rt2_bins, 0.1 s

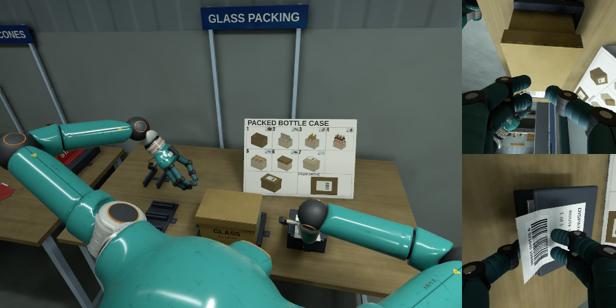R 429 -48 943, 47 17 -87, 82 30 50, 24, tips 0 -20 146, 12 21 146, -12 20 147. L 347 316 1065, 22 -59 -78, 93 36 -1, 15, tips 0 16 144, 12 -17 146, -12 -15 146. Base. Camera -190 -234 1681, 67 48 -57, 55 -83 -6

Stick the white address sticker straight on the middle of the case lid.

0 127 128 129 128 128 128 224 128 130 128 128 127 127 128 127 128 128 128 128 128 128 128 215 128 128 128 128 128 128 128 128 128 128 128 128
